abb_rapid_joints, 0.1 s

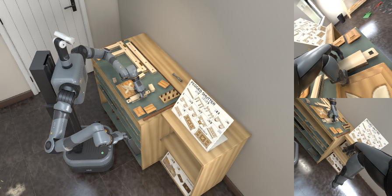R joints -21 56 46 125 97 -94 -34, 373 -449 1004, 1 -1 -100, 70 72 0, 96, tips 17 -13 122, 29 106 123, 6 107 125, -18 107 121. L joints 31 48 -46 121 49 -64 12, 514 53 864, 0 1 -100, -61 79 0, 23, tips 17 -19 108, 26 -72 109, 6 -44 71, -13 -40 63. Torso joints 626. Base. Camera 534 -1190 2294, 2 65 -76, 100 -4 0
T_ROB_R: MoveAbsJ [-21.0,55.8,46.4,124.8,97.0,-94.4,-33.7], vmax, fine, tool0;
T_ROB_R: g_MoveTo 96.0;
T_ROB_R: Set_thumb [16.9,-12.8,121.9];
T_ROB_R: Set_index [29.1,106.1,123.5];
T_ROB_R: Set_middle [5.6,107.1,124.6];
T_ROB_R: Set_ring [-18.0,106.9,121.0];
T_ROB_L: MoveAbsJ [31.3,47.6,-45.5,120.8,49.1,-63.8,11.6], vmax, fine, tool0;
T_ROB_L: g_MoveTo 22.9;
T_ROB_L: Set_thumb [17.3,-18.8,107.9];
T_ROB_L: Set_index [26.3,-72.2,109.2];
T_ROB_L: Set_middle [5.6,-44.2,71.0];
T_ROB_L: Set_ring [-13.2,-40.3,63.2];
Set_torso [626.2];
Set_base [0.0,0.0,0.0];

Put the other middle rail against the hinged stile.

T_ROB_R: MoveAbsJ [-21.1,55.7,46.5,124.9,97.0,-94.4,-33.7], vmax, fine, tool0;
T_ROB_R: Set_thumb [16.8,-12.7,121.9];
T_ROB_R: Set_index [29.1,105.9,123.5];
T_ROB_R: Set_middle [5.6,107.0,124.6];
T_ROB_R: Set_ring [-18.0,106.8,121.1];
T_ROB_L: MoveAbsJ [32.1,49.5,-43.2,123.6,51.7,-66.0,12.3], vmax, fine, tool0;
T_ROB_L: g_MoveTo 8.3;
T_ROB_L: Set_thumb [17.8,-24.3,106.4];
T_ROB_L: Set_index [25.8,-65.7,107.2];
T_ROB_L: Set_middle [5.6,-44.2,68.0];
T_ROB_L: Set_ring [-13.2,-40.2,60.8];
Set_base [0.1,0.0,0.0];
